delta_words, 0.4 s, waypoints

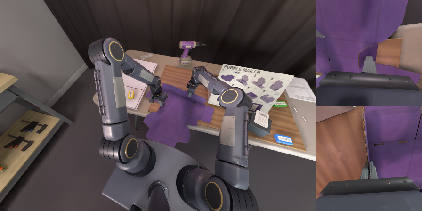R 251 703 534, -1 100 -3, -46 -3 -89, 2. L 24 699 440, 23 97 -12, -86 26 44, 0. Base. Camera 761, 0 85 53, 100 0 0

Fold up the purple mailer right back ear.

R left 1 down 4 tipaway 0 close 2 L right 17 down 30 near 9 tipaway 0 open 1 B500500500
